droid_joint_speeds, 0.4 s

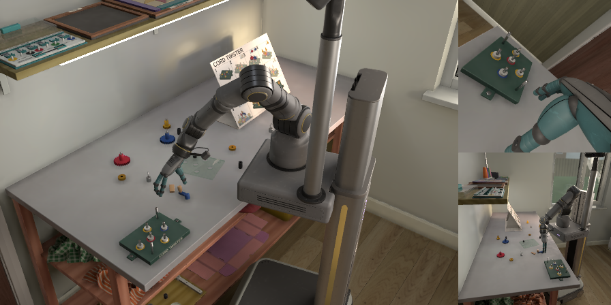R joints -77 40 -57 128 107 47 -118, 389 226 91, 0 0 -100, 50 87 0, 81, tips 13 -11 103, 20 88 105, 5 89 105. Torso joints 568. Base. Camera -271 1338 1110, 31 -76 -57, -92 -38 0

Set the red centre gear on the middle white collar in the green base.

[0.35, 0.19, 0.03, -0.28, -0.04, 0.06, 0.19, 0.28, 0.001, 0.035, 0.002, 0.000, -0.038, 0.002, 0.000, -0.041, 0.000, 0.000, 0.000, 0.000, 0.000]
